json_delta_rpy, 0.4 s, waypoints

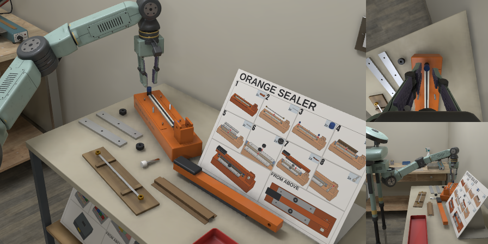R 828 0 956, 0 0 -100, 92 -39 0, 25. Base. Camera -86 -970 1630, 63 56 -53, 68 -73 3

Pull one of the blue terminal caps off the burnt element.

{"arm": {"position": {"x": -0.8, "y": -0.6, "z": -25.5}, "rotation": {"roll": 0.1, "pitch": -0.1, "yaw": 0.1}}, "base": {"forward": -0.2, "left": 0.0, "turn_left": 0.0}}
